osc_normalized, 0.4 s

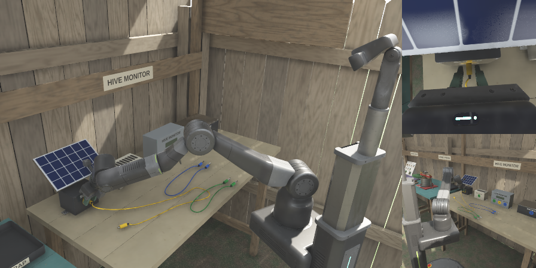R 494 698 54, 44 22 -87, 44 -90 0, 27. Base. Camera -656 884 841, 78 -48 -40, -50 -86 4

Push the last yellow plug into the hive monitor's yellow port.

[-0.013, -0.003, 0.022, 0.000, 0.000, 0.000, 0.39, 0.000, 0.000, 0.002]
